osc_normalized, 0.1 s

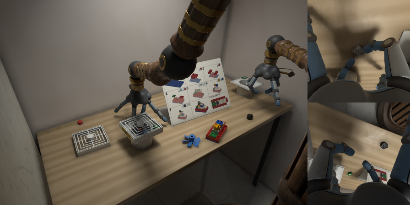R 391 -455 870, 0 0 -100, 45 89 0, 41, tips 0 -30 163, 146 0 158, 0 30 163, -143 0 160. L 683 177 783, 0 0 -100, 61 -79 0, 42, tips 0 31 163, 146 0 158, 0 -31 163, -144 0 159. Base. Camera -142 609 1432, 73 -46 -51, -54 -84 -2

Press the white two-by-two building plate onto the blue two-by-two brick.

[0.000, 0.000, 0.000, 0.000, 0.000, 0.000, 0.58, 0.000, 0.000, 0.000, 0.000, 0.000, 0.000, 0.000, 0.000, 0.000, 0.000, 0.000, 0.000, 0.002, 0.002, -0.030, 0.000, 0.000, 0.000, 0.72, 0.000, -0.031, 0.000, 0.000, 0.000, 0.000, 0.000, 0.038, 0.000, 0.000, 0.000, 0.000, 0.000, 0.000, 0.000]
